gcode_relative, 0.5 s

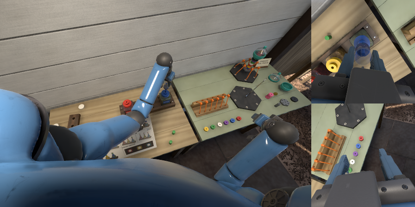R 447 -428 317, 58 -34 -74, -52 -86 -1, 68. L 624 75 254, 22 -7 -97, -30 -95 0, 36. Base. Camera 96 16 887, 49 12 -86, 24 -97 0

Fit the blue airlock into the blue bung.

T1 G91 G1 X0.0 Y0.0 Z0.0 A0.0 B0.0 C0.0 S68.3
T2 G91 G1 X0.4 Y0.6 Z-28.6 A0.1 B-0.5 C0.0 S25.6
